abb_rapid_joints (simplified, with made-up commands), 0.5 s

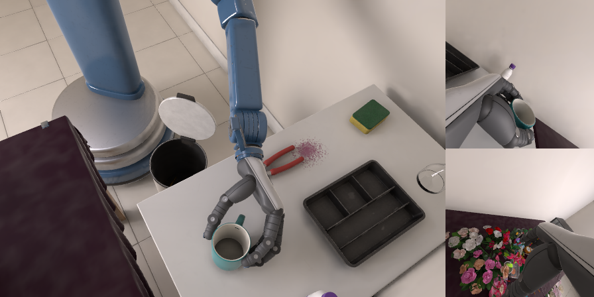R joints 101 15 -98 85 -115 74 -105, 844 70 1157, 0 0 -100, 100 0 0, 136, tips 21 -15 175, 30 148 177, 6 149 178, -18 150 173, -40 147 146. L joints -23 44 20 86 55 0 74, 642 766 881, 91 -34 -25, -36 -93 0, 73, tips 22 -15 177, 29 -109 178, 6 -110 178, -18 -110 173, -39 -106 155. Torso joints 451. Camera 809 774 1547, -50 -11 -86, -25 97 2
T_ROB_R: MoveAbsJ [100.6,15.3,-97.7,84.9,-115.2,74.0,-105.1], v10, fine, tool0;
T_ROB_R: g_MoveTo 136.3;
T_ROB_R: Set_thumb [21.2,-15.5,175.3];
T_ROB_R: Set_index [29.9,148.4,177.0];
T_ROB_R: Set_middle [5.6,149.1,178.0];
T_ROB_R: Set_ring [-17.8,149.7,172.7];
T_ROB_R: Set_little [-39.9,147.0,145.9];
T_ROB_L: MoveAbsJ [-22.5,43.5,19.7,86.3,55.2,0.0,73.8], v10, fine, tool0;
T_ROB_L: g_MoveTo 73.0;
T_ROB_L: Set_thumb [21.6,-15.1,176.6];
T_ROB_L: Set_index [29.4,-108.7,178.0];
T_ROB_L: Set_middle [6.0,-110.0,177.8];
T_ROB_L: Set_ring [-17.7,-109.7,172.8];
T_ROB_L: Set_little [-39.4,-105.5,155.1];
Set_torso [450.6];

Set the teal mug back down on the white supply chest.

T_ROB_L: MoveAbsJ [-24.7,44.4,20.3,86.9,55.9,0.9,74.5], v30, fine, tool0;
T_ROB_L: g_MoveTo 92.3;
T_ROB_L: Set_thumb [22.1,-5.9,176.6];
T_ROB_L: Set_index [29.4,-122.3,178.1];
T_ROB_L: Set_middle [6.0,-122.0,177.8];
T_ROB_L: Set_ring [-17.7,-123.1,172.7];
T_ROB_L: Set_little [-39.0,-121.8,155.1];
